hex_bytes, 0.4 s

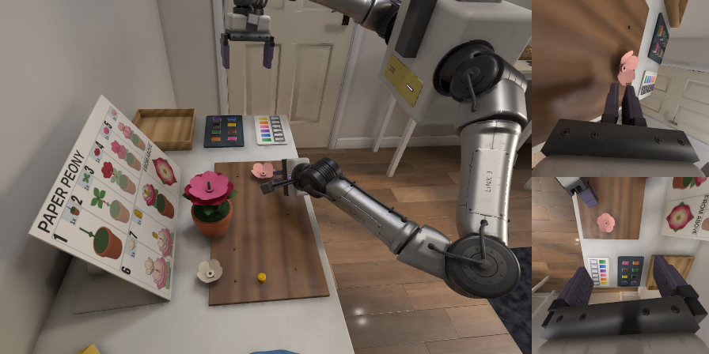R -35 285 722, -2 98 -20, -95 -8 -30, 94. L 64 555 605, -46 60 65, -9 -77 64, 9. Camera 1441, 3 68 73, 100 -4 0

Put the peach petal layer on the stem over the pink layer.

7FF8008008008008000008C57E182D8078147F0E5A
